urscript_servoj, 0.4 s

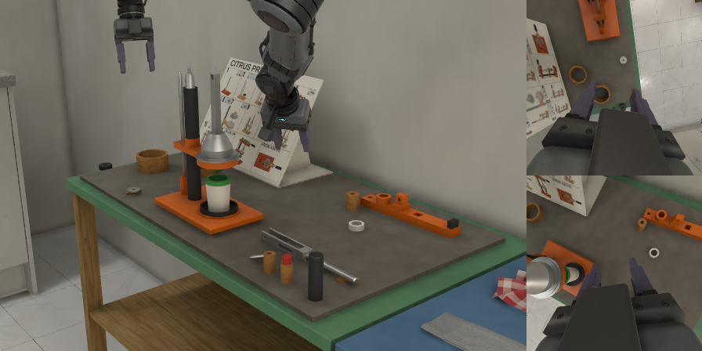R joints 50 55 -91 105 -21 -27 77, 477 -184 986, 46 34 -82, 59 -81 -1, 52. L joints 86 70 -109 109 -63 10 18, 378 325 1087, -11 -32 -94, -94 34 0, 63. Torso joints 643. Base. Camera -523 -1416 1467, 56 76 -33, 80 -60 -1
servoj([0.8767, 0.9617, -1.5847, 1.8321, -0.3699, -0.4696, 1.3429]) # right
rq_move(114) # right
servoj([1.4991, 1.2209, -1.8949, 1.9004, -1.1003, 0.1795, 0.3098]) # left
rq_move(85) # left
set_torso([0.643])
set_base([0.000, 0.000, 0.0000])

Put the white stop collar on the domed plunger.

servoj([0.6751, 0.8169, -1.5914, 1.4897, 0.0741, -0.5567, 1.4191]) # right
